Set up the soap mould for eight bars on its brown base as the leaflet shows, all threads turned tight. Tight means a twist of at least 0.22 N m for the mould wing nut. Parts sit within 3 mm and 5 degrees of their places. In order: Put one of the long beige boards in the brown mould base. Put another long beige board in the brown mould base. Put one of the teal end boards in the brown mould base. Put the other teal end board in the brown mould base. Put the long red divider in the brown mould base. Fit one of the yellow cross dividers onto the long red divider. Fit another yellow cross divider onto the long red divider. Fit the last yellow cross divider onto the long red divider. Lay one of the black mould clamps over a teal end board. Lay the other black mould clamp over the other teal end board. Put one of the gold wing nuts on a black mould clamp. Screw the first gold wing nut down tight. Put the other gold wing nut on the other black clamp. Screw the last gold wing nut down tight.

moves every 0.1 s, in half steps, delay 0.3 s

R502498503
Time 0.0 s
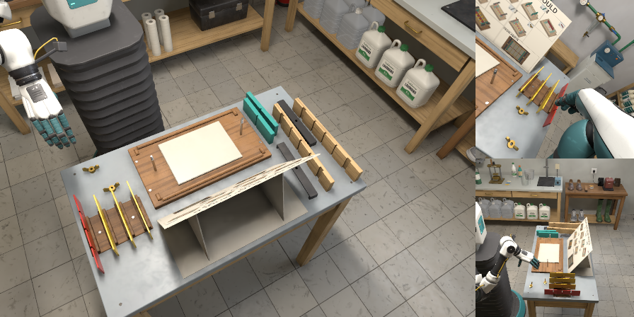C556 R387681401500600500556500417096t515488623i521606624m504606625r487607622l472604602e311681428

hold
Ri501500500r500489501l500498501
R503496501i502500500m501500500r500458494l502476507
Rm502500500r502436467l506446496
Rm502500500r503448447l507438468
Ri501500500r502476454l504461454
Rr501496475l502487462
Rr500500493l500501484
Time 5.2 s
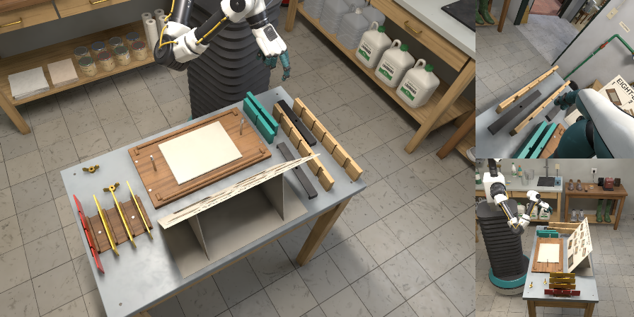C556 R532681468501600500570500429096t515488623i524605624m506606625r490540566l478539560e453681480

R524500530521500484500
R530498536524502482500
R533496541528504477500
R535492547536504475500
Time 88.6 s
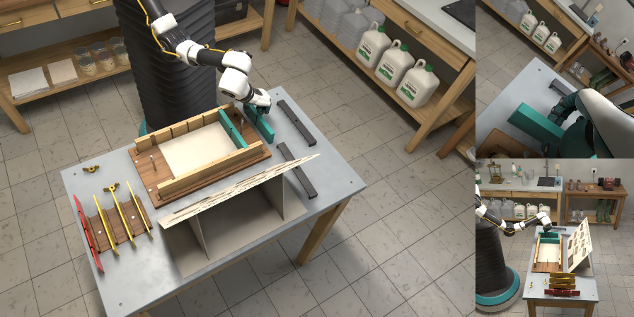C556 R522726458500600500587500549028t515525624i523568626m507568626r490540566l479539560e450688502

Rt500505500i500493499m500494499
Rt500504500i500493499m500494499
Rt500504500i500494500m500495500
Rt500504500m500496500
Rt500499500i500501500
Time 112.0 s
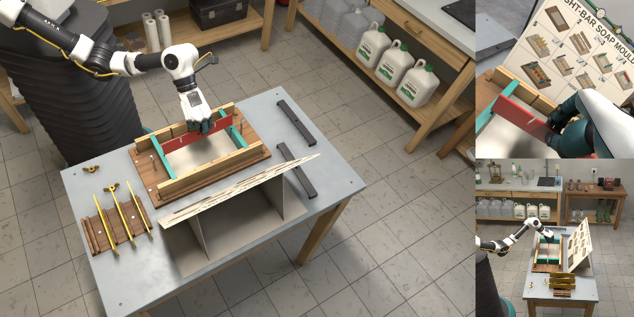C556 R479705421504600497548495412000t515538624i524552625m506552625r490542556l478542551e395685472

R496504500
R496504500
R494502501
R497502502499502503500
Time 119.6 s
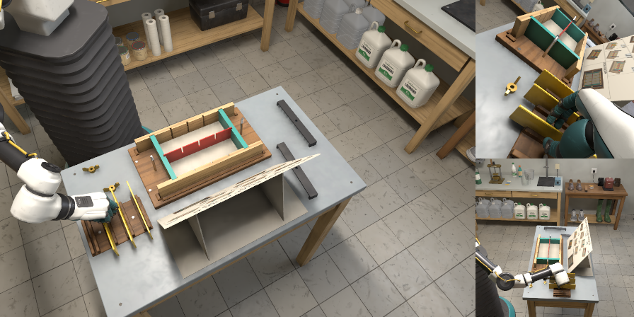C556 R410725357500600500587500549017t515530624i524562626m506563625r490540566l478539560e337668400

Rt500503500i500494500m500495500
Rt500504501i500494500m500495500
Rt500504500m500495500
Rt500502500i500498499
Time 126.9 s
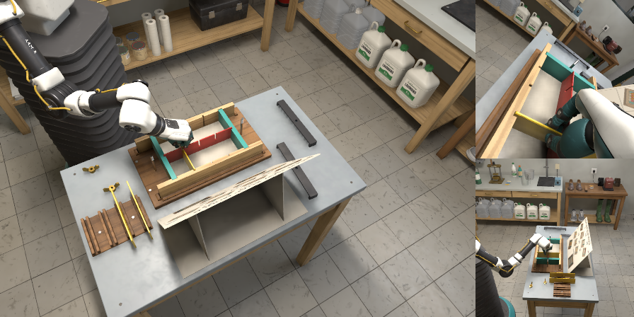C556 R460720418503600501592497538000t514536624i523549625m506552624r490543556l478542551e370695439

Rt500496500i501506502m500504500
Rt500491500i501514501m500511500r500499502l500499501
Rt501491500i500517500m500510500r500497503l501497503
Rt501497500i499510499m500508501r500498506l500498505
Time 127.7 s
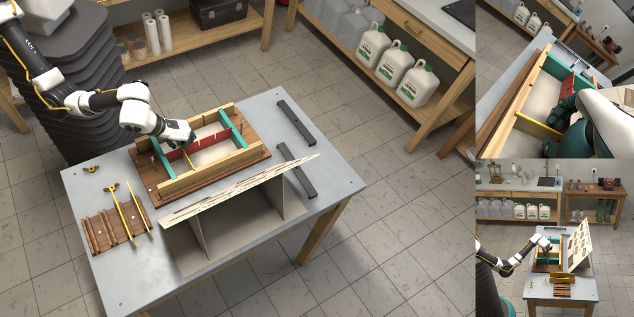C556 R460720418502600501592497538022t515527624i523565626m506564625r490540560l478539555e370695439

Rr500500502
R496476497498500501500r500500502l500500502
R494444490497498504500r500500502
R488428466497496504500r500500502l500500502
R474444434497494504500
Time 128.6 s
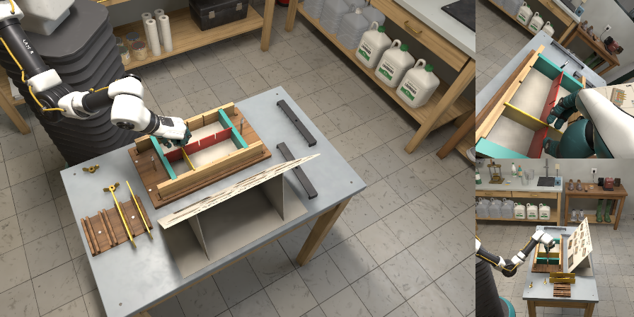C556 R456709408500600499591500541020t515530624i524565625m506564625r490540566l478539559e370691432

R427506415500496500500
R427506415500496500500
R424508414500496500500
R424506414500496500500
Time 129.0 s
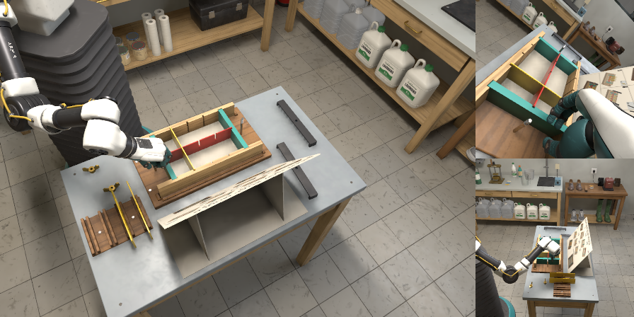C556 R443710389500600499589500545020t515530624i524565625m506564625r490540566l479539559e358683416

R428510421500496500500
R435514429500496500500
R453512449
R477504476
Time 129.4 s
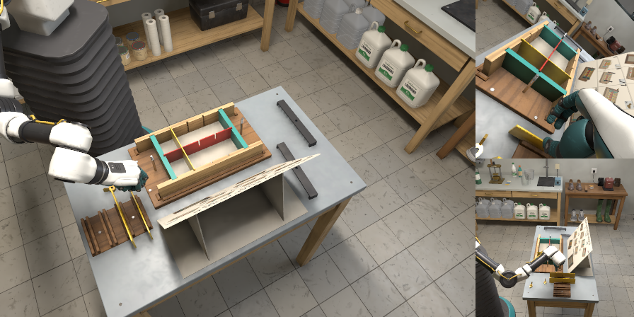C556 R428712372500600500588500548020t515530624i524565625m506564625r490540566l479539559e346674405

R494498497
hold
hold
R499520503
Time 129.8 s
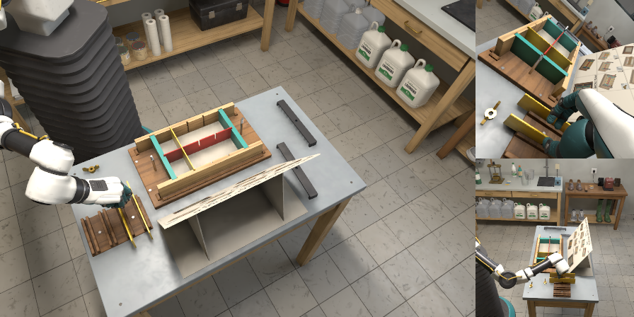C556 R420714362500600500587500549020t515530624i524565625m506564625r490541566l479539559e342669401

R499542503
R500552504500498500500
R500542504
R500524504
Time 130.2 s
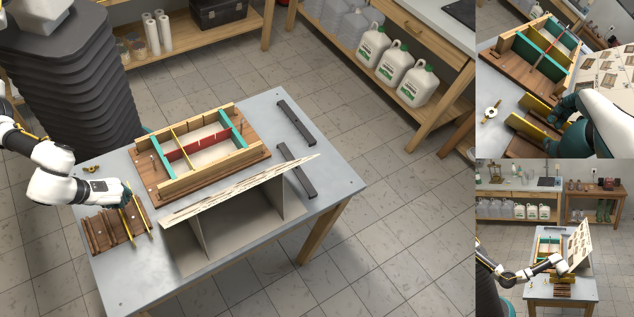C556 R420717362500600500587500549020t515530624i524565625m506564625r490541566l479539559e342669401

hold
hold
hold
Rt500504500i500496500m501495500
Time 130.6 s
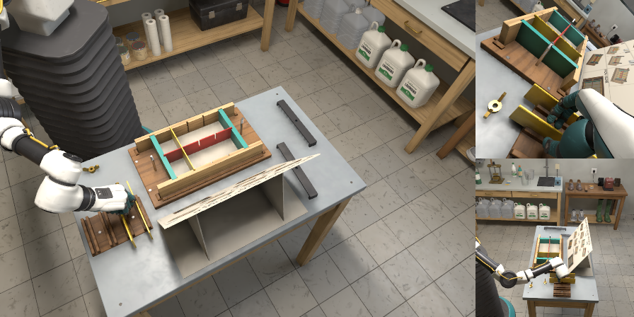C556 R421725363500600500587500550020t515530624i524565625m506564625r490540566l479539559e345673404

hold
Rt500504500m500495499
Rt500504500i500496500m500494499
Ri500496500m500495500
Rt500503500
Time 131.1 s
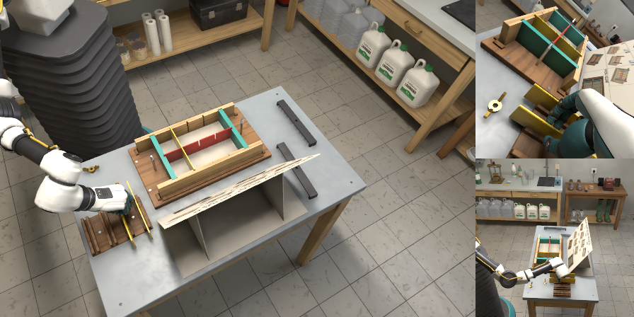C556 R421725363500600500587500550013t515533624i524561625m507560626r490541566l479539559e345673404

Rt500504500i500496500m500496500
Ri500496500m500495500
Rt500504500i500496500
Rt500499500i499495500m500500499
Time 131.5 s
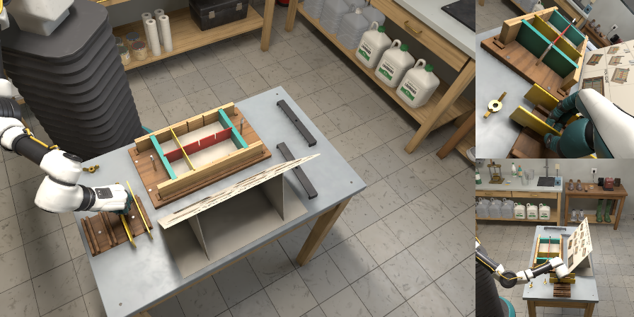C556 R421725363500600500587500550005t515536624i524557625m507555625r490540566l479539559e345673404

R499498503t500503499i499500500m499498499
Rt500509497i499498499m499495498r500500499l500500499
Rt501515495i499497498m499493497r500500497l501500497
Rt501516494i499495497m499492496
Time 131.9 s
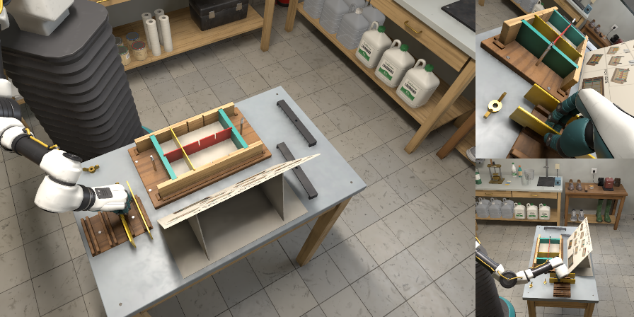C556 R421725363500600500587500550002t515536625i524553626m507553626r490541566l479539559e345673404

R499482503t501515495r500500497
R500458504t501514495i499495498r500500497l501501498
R505434513l501500498
R512422525m500491496r500500497l500500498
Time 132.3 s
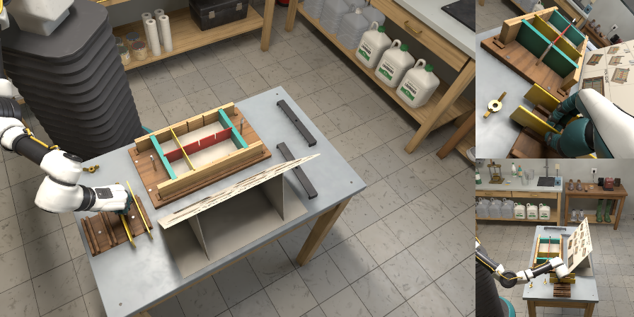C556 R421725363500600500587500550000t515539624i523553625m506553626r490540563l479539557e345673404

R527424544m500492496r500500497l500500498
R543432563
R555442581i498494498r500501497l500501498
R561450587
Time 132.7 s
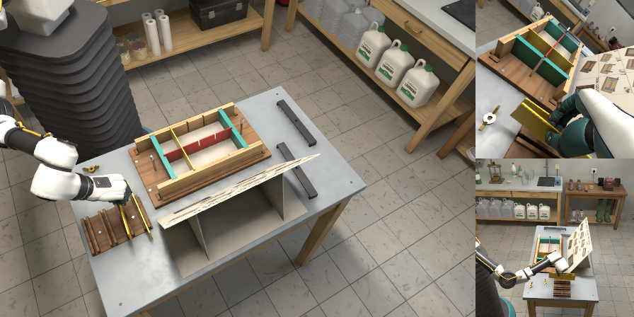C556 R423713366500600499587500550000t515539624i524554625m506552626r490540560l479539554e342670402

R566458592
R568468592r499501499l500501499
R570478591
R574486591
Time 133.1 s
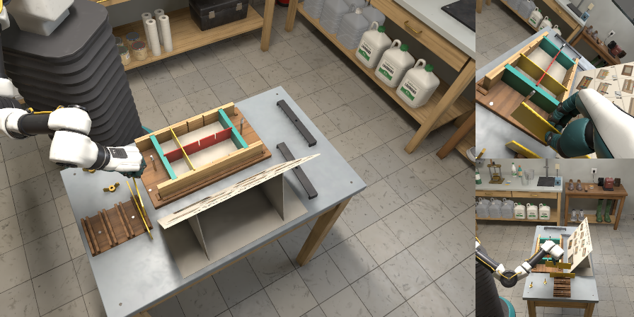C556 R434702381500600500587500550000t515539624i523554625m506552626r490541557l479540552e346673404

R577496592r500502499l500501499
R578504589
R577508587
R576510586
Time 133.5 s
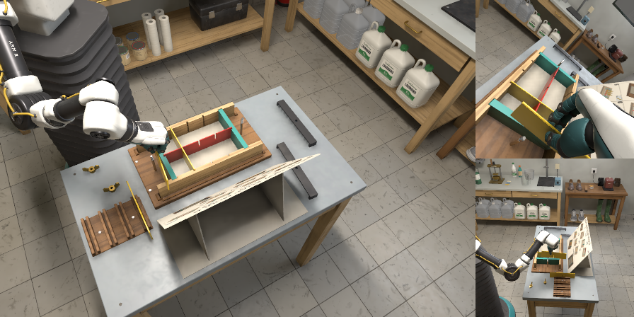C556 R448699399500600500587500550000t515539624i523554625m506552626r490542556l478541551e362681415

R571510581503502498500
R563508570510502497500
R544504549511500496500
R520500523t500513496
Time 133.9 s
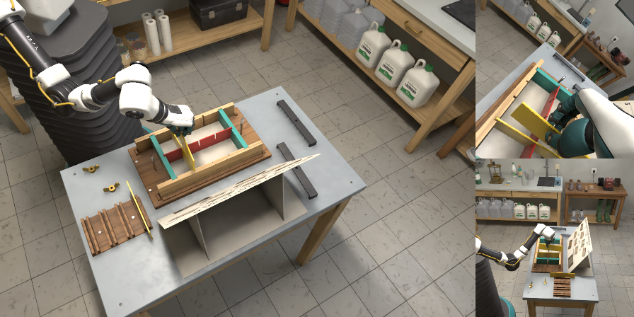C556 R464701417500600500587500550000t515539624i523554625m506552626r490543556l478542551e380686433

hold
hold
R497496504
hold
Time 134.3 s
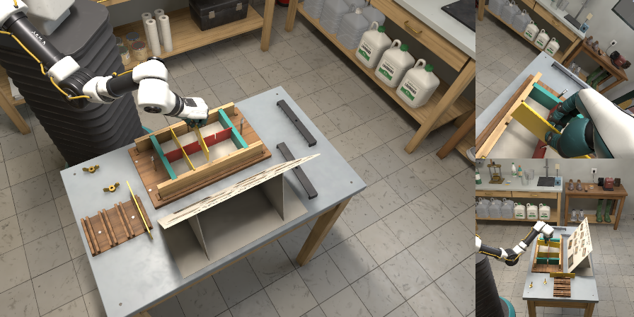C556 R472703425501600506587496549000t515539624i523554625m506552626r490543556l478542551e387685441

R497504504500490500500
R497510502500482500500
R498510501500484500500
R499508503
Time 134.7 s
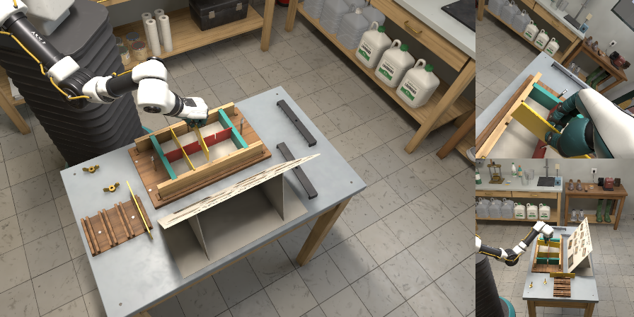C556 R472703425502600506587496550000t515539624i523554625m506552626r490543556l478542551e387685442

R498506501
R497506502
R498504501
R500504500
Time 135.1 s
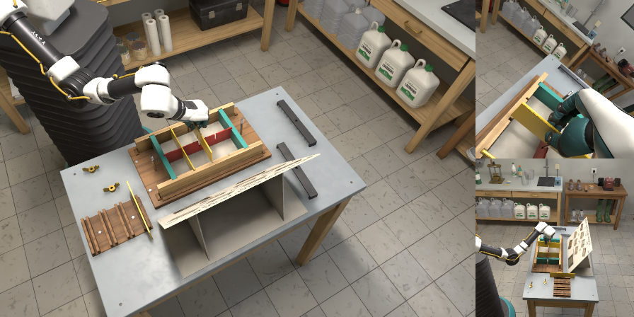C556 R472705425501600507582496557000t515539624i523554625m506552626r490543556l478542551e388684441

R502502499t499513495
R502502499497500499500
R500502500496500497500
R497502504495500496500
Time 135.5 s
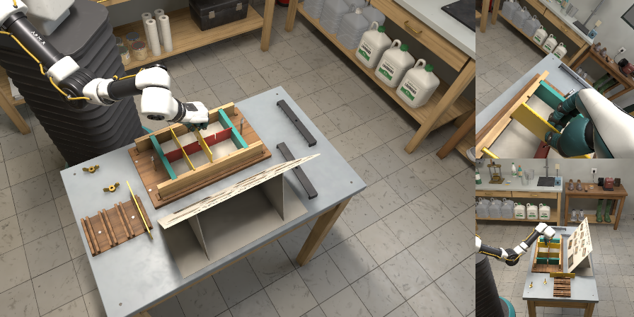C556 R472707424501600507582496557000t515539624i523554625m506552626r490543556l478542551e387684441

R496504505494500497500
R497506506494500497500
R497508506
R497506506496500497500
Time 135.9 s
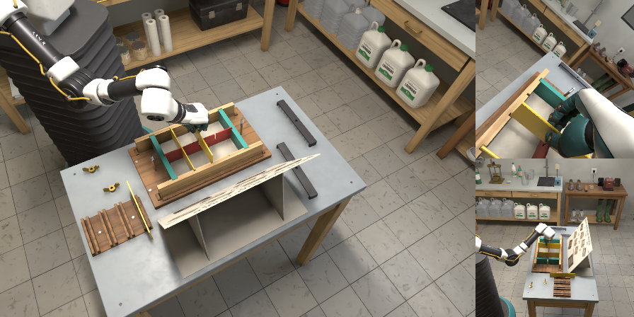C556 R472708424503600504582496557000t515539624i523554625m506552626r490543556l478542551e387685441

R497502506
hold
hold
hold
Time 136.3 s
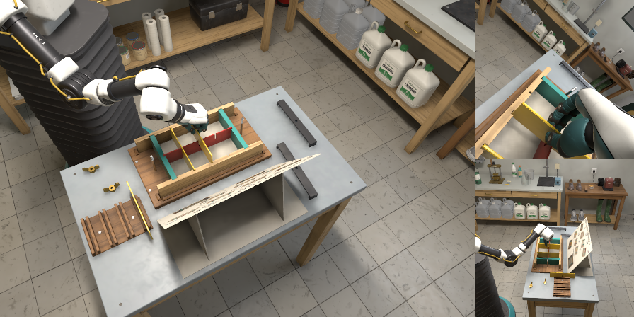C556 R472710425504600501582496557000t515539624i523554625m506552626r490543556l478542551e385687443

R499512503
R499528503
R497536504
R497534504
R497528504
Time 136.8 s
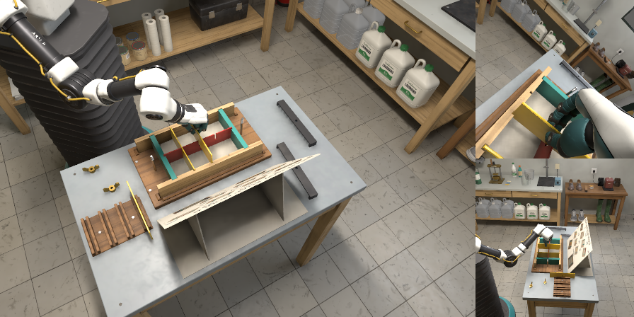C556 R472711425504600501582496557000t515539624i523554625m506552626r490543556l478542551e385687443

R498520501
R498508501
hold
hold
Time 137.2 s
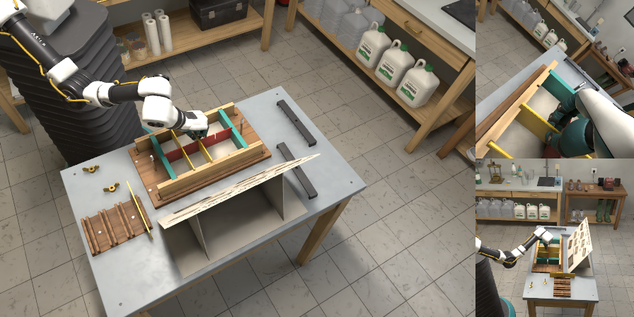C556 R472719425504600501582496557000t515539624i523554625m506552626r490543556l478542551e384689444

Rt499506498i500497499m500496498
Rt501500500i500499500m500499500
Rt500498500i500502500m500502500
Rt500496500i500504500m500504500
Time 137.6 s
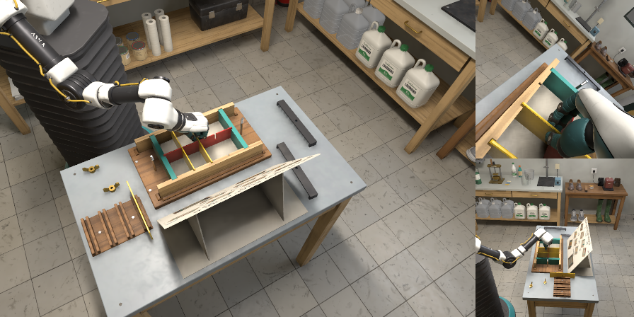C556 R472720425504600501582496557000t515539624i523554625m506552626r490543556l478542551e383689444

Rt500491500i500511500m500513500r500499502l500499501
Rt500491500m500512499r500496504l501497503
R499494503t500495500i500506500m500508499r500499505l500499504
Rm500502500r500497505l501498504
Rr500500506l501499506
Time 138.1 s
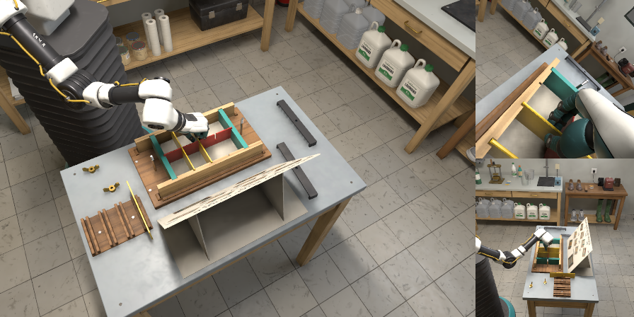C556 R472720425504600501582496557009t515534624i523558625m506557626r490543556l478542551e383689444

Ri501500500m500499500
R496476500498500501500
R493444495497502504500r500500502
R482428476498504505500
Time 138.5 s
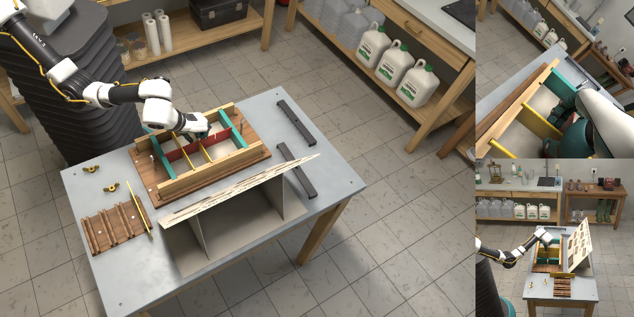C556 R472720425504600501582496557021t515529624i523565625m506565625r490540562l479539556e383689444

R462440448498508505500
R442468425500510504500
R432492412501512502500
R430504409500512500500
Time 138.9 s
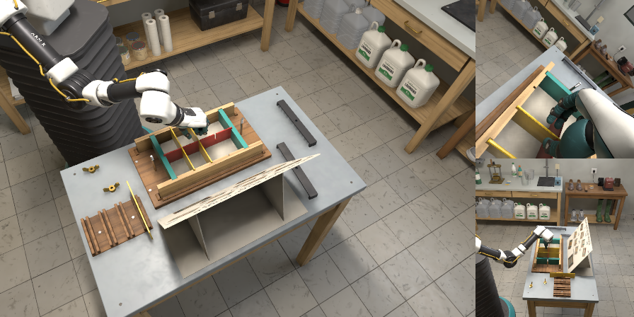C556 R470712423502600500583498556020t515529624i524565625m506564625r490540566l479539559e384687442

R429508407500514500500
R430508409500512500500
R430508409500508500500
R429508407
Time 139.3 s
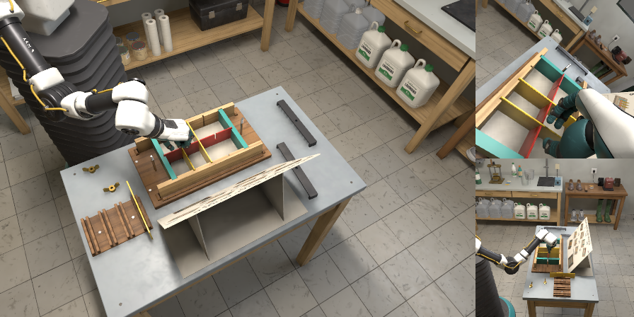C556 R458709406501600500587500550020t515529624i524565625m506564625r490540566l479539559e373687428

R429508407500498500500
R434510411500494500500
R439510417500492500500
R457508439500492500500
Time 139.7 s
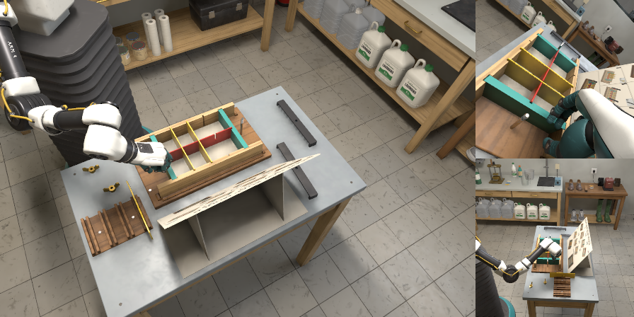C556 R444711387500600500590500545020t515529624i524565625m506564625r490540566l479539559e357682414

R477502472
hold
hold
hold
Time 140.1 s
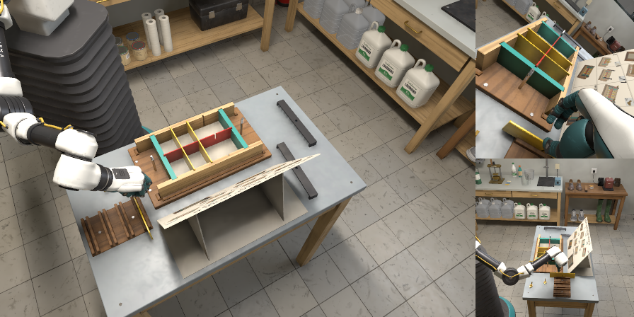C556 R432714370500600500587500549020t515529624i524565625m506564625r490540566l479539559e351674406

R499520503
R499542503
R499552503
R499542503
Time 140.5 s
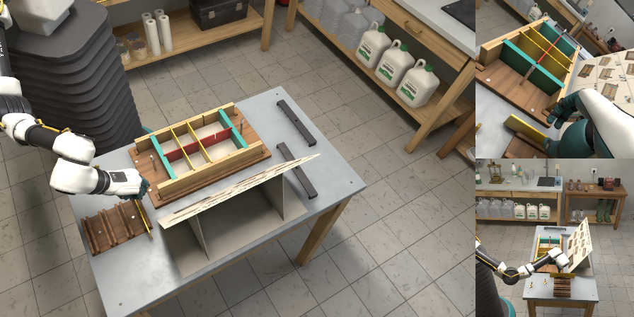C556 R431714369500600500587500549020t515529624i524565625m506564625r490540566l479539559e351674406

R499524503
R497506504
hold
hold
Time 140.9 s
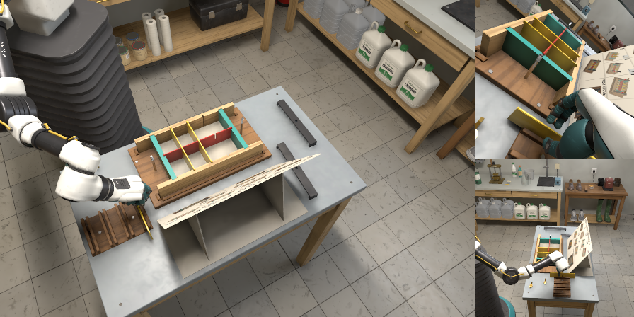C556 R432724369500600500587500549020t515529624i524565625m506564625r490540566l479539559e353676408

hold
R499496503t500505500i500495500m500496500
hold
Rt500505500i500495500m500496500
Rt500505500i500495500m500495500
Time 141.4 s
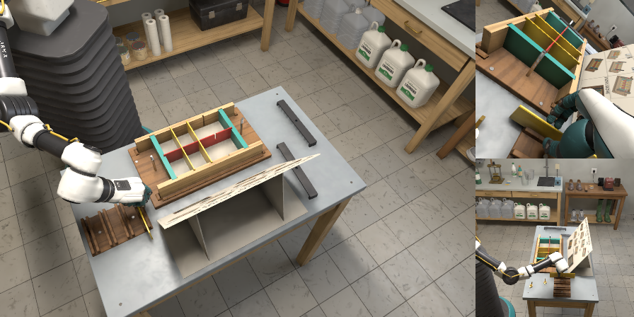C556 R431725369500600500587500549020t515529624i524565625m506564625r490540566l479539559e353677408

Rt500504500i500495500
Rt500504500i500495500m500495500
Rt500505500i500495500m500495500
Rt500505500i500495500m500495500
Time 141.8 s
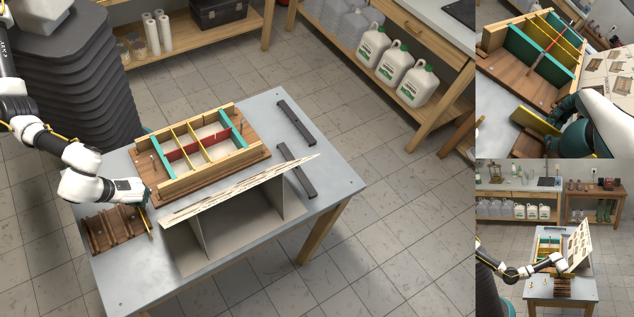C556 R431725369500600500587500549010t515535624i524559625m506560625r490540566l479539559e353677408

R497484504t500500499i499499500m500495500
R497460504t501506498i499497499m500498499r500500499
R499440507498502501500t501512495i498495497m500496497r500500497l500501498
R503428514t502517494i498493497m500495496l501500497
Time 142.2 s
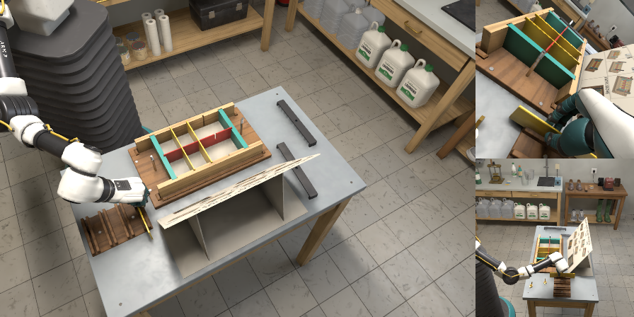C556 R432725369500600500587500549001t515538625i525554626m506554626r490540566l479539559e353677408

R510426534500506500500r500500497
R519426554500508500500m499493496r500500497l501500497
R526434575500512500500r500500497
R532442590500514500500r500500497l500500498
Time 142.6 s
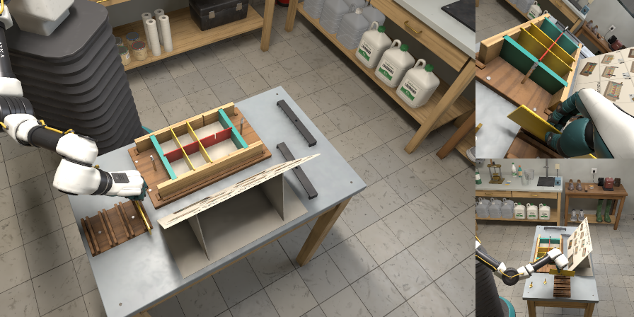C556 R432715370500600499587500548000t515539624i524553625m507554625r490540564l479539558e351675406

R540454595502512499500r500500497l500500498
R550464596502510499500
R561474592r500501497l500501498
R569484590
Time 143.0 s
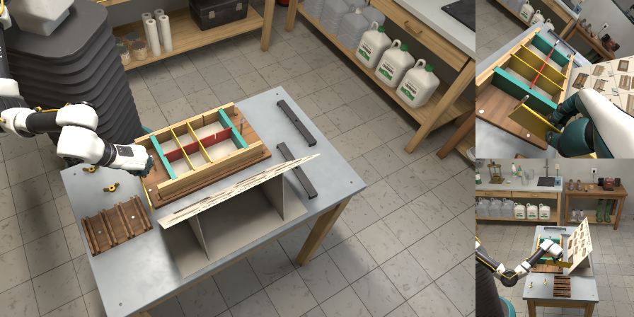C556 R437702383500600499591501542000t515540624i523554626m506554625r490540561l479539555e349676407

R578492585500496500500
R582500580500494500500
R583506575498492501500t501514495r499501499l500501499
R582510573498490501500
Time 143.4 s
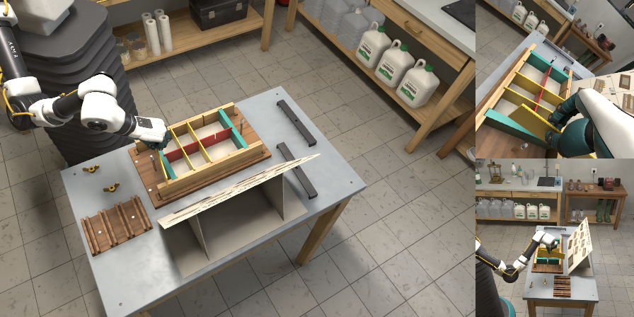C556 R448697401500600500593500537000t515540624i523554626m506554625r490541557l479540552e362685419

R584510572499490498500
R584510572499490498500r500502499l500501499
R579508566503490498500
R569510557510492497500
